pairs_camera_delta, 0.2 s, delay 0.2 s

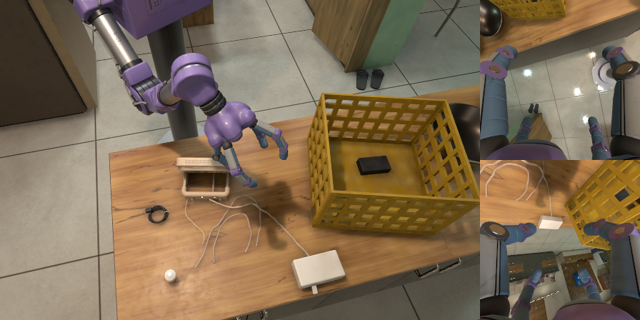R 45 3 860, 55 68 48, 80 -26 -54, 123, tips 0 -72 179, 71 0 179, 0 71 179, -71 0 179. L 199 -675 1097, 19 75 64, -73 54 -42, 195, tips 0 110 179, 110 0 179, 0 -110 179, -110 0 179. Camera 1902, 2 -53 -85

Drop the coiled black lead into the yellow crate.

R: position x=-99 y=+29 z=+16 rotation rx=-2.2 ry=-5.0 rz=+0.6 grip=+1 thumb thumb_x=+0 thumb_y=+0 thumb_z=+0 index index_x=+0 index_y=+0 index_z=+0 middle middle_x=+0 middle_y=+0 middle_z=+0 ring ring_x=+0 ring_y=+0 ring_z=+0 | L: position x=+0 y=+0 z=+0 rotation rx=+0.1 ry=+0.0 rz=-0.1
